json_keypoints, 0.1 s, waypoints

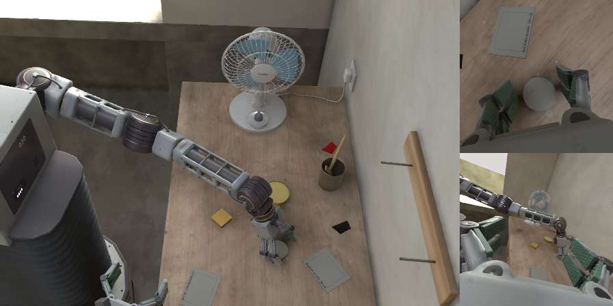R 554 -258 272, 15 99 -7, 99 -15 1, 112. L 863 24 26, 43 -15 -89, -34 -94 0, 81. Camera 849 -758 1424, -12 61 -78, 98 22 2
{"right": {"points": [536.1, -376.8, 280.3, 488.6, -248.7, 271.3, 619.0, -268.2, 272.5]}, "left": {"points": [811.4, 42.5, 132.3, 846.1, -23.4, 25.5, 880.3, 71.7, 25.7]}}

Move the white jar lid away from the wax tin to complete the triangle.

{"right": {"points": [535.8, -376.5, 280.6, 488.4, -248.3, 271.5, 618.9, -267.8, 272.9]}, "left": {"points": [810.5, 42.0, 132.5, 841.1, -38.4, 25.9, 884.9, 86.1, 26.3]}}
